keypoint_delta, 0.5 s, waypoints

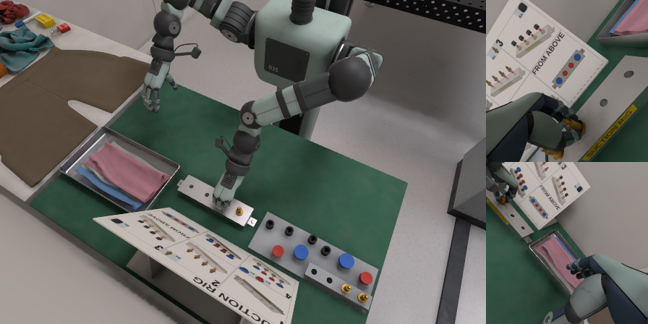R -237 627 608, 1 100 1, -50 1 -87, 81, tips 12 -11 103, 18 88 105, 4 90 105, -11 90 102. L -62 758 333, -5 99 -10, 49 11 86, 6, tips 11 -27 104, 21 -49 105, 5 -43 104, -8 -36 46. Base. Camera 802, -1 85 52, 100 1 0

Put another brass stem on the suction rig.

R500500500t500500500i500501499m500500500r500500500 L501501500511502521487496479t502510500i499489499m500484501r500501505 B500500500
